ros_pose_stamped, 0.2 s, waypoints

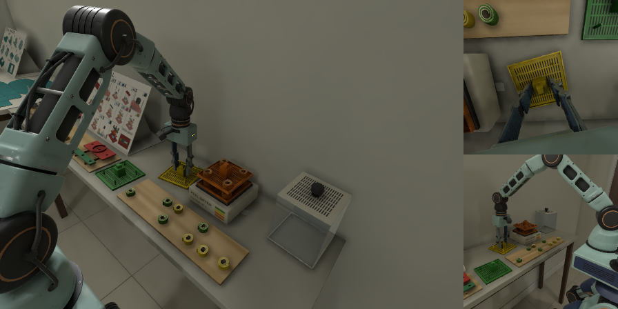R 556 212 837, 0 0 -100, -22 98 0, 44. Base. Camera 43 -376 1401, 69 49 -54, 62 -78 8
pose: {position: {x: 0.5558, y: 0.2123, z: 0.8372}, orientation: {x: -0.109, y: 0.994, z: 0.001, w: 0.002}}
gripper: {position: 0.0443}
base: {forward: 0.0000, left: 0.0000, turn_left: 0.000}

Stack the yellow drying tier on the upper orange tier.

pose: {position: {x: 0.5558, y: 0.2122, z: 0.8380}, orientation: {x: -0.109, y: 0.994, z: 0.001, w: 0.003}}
gripper: {position: 0.0232}
base: {forward: -0.0001, left: 0.0000, turn_left: 0.000}
